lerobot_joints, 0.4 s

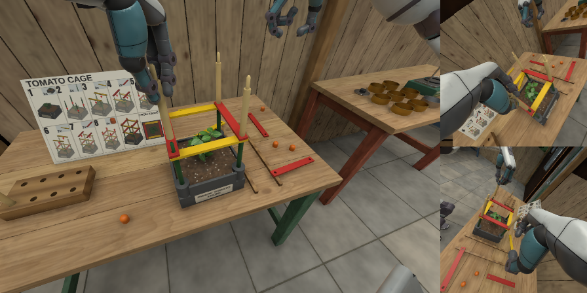R joints 118 77 -46 95 121 -100 -41, 602 -483 393, 0 0 -100, 34 94 0, 24, tips 24 28 133, 25 89 135, 9 55 92. L joints 141 30 -70 126 85 -82 58, 534 -100 369, 0 -3 -100, -75 66 -2, 3, tips 21 -46 153, 34 -71 155, 9 -69 154. Torso joints 280. Base. Head -32 43. Camera 248 -44 494, 62 -39 -68, -53 -85 0
{"right_j1.pos": 118.2, "right_j2.pos": 77.1, "right_j3.pos": -46.0, "right_j4.pos": 94.9, "right_j5.pos": 120.6, "right_j6.pos": -100.3, "right_j7.pos": -40.5, "right_grip.pos": 20, "right_thumb_x.pos": 24.2, "right_thumb_y.pos": 27.7, "right_thumb_z.pos": 133.5, "right_index_x.pos": 24.8, "right_index_y.pos": 88.8, "right_index_z.pos": 135.3, "right_middle_x.pos": 8.9, "right_middle_y.pos": 54.7, "right_middle_z.pos": 92.2, "left_j1.pos": 140.8, "left_j2.pos": 30.3, "left_j3.pos": -70.2, "left_j4.pos": 125.9, "left_j5.pos": 84.9, "left_j6.pos": -82.1, "left_j7.pos": 58.2, "left_grip.pos": 3, "left_thumb_x.pos": 21.2, "left_thumb_y.pos": -46.0, "left_thumb_z.pos": 152.9, "left_index_x.pos": 34.0, "left_index_y.pos": -70.6, "left_index_z.pos": 154.5, "left_middle_x.pos": 8.5, "left_middle_y.pos": -69.1, "left_middle_z.pos": 153.9, "t1.pos": 279.8, "forward.pos": 0.0, "left.pos": 0.0, "turn_left.pos": 0.0, "pan.pos": -32.3, "tilt.pos": 43.2}

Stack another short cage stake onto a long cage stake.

{"right_j1.pos": 118.2, "right_j2.pos": 77.1, "right_j3.pos": -46.0, "right_j4.pos": 94.9, "right_j5.pos": 120.6, "right_j6.pos": -100.3, "right_j7.pos": -40.5, "right_grip.pos": 20, "right_thumb_x.pos": 24.3, "right_thumb_y.pos": 27.2, "right_thumb_z.pos": 133.5, "right_index_x.pos": 24.7, "right_index_y.pos": 88.7, "right_index_z.pos": 134.6, "right_middle_x.pos": 8.9, "right_middle_y.pos": 54.7, "right_middle_z.pos": 92.4, "left_j1.pos": 140.0, "left_j2.pos": 30.7, "left_j3.pos": -71.7, "left_j4.pos": 127.0, "left_j5.pos": 83.4, "left_j6.pos": -80.9, "left_j7.pos": 58.9, "left_grip.pos": 0, "left_thumb_x.pos": 22.5, "left_thumb_y.pos": -54.3, "left_thumb_z.pos": 150.1, "left_index_x.pos": 32.8, "left_index_y.pos": -65.0, "left_index_z.pos": 152.6, "left_middle_x.pos": 8.2, "left_middle_y.pos": -65.3, "left_middle_z.pos": 152.8, "t1.pos": 279.9, "forward.pos": 0.0, "left.pos": 0.0, "turn_left.pos": 0.0, "pan.pos": -32.1, "tilt.pos": 43.1}
